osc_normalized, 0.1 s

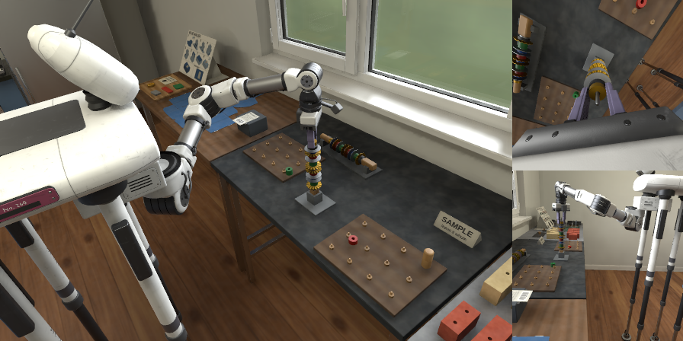R 735 6 267, 0 1 -100, -72 -70 -1, 29. Base. Camera 167 -838 902, 31 75 -58, 88 -47 -13

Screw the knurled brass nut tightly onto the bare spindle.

[0.000, 0.000, 0.000, 0.000, -0.001, -0.019, 0.66, 0.000, 0.000, 0.000]
